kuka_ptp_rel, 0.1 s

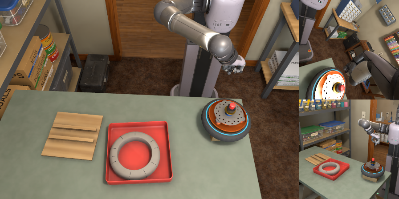R joints 113 32 80 75 -37 -85 -72, 487 -30 282, 1 0 -100, -42 91 -1, 0, tips 17 37 68, 15 38 104, 5 37 62, -8 34 56. Torso joints 829. Base. Camera 1128 -301 984, -58 -3 -81, -5 100 0

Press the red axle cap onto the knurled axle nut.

PTP_REL {A1 0.11, A2 0.18, A3 -0.07, A4 0.10, A5 0.07, A6 -0.06, A7 -0.05}
